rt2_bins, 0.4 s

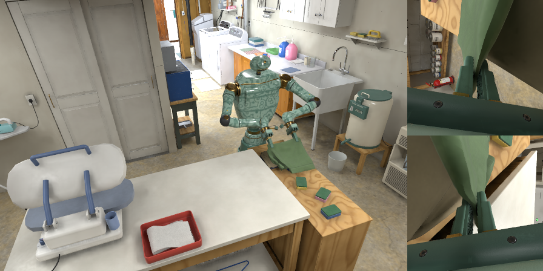R 538 -98 57, 80 -1 -61, 61 -1 80, 8. L 531 111 58, 80 -1 -61, -61 0 -80, 7. Base. Camera 2010 -907 1162, -84 17 -51, 25 97 -8

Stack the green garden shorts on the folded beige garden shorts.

0 113 128 115 129 120 128 242 114 128 114 127 121 128 245 128 128 128
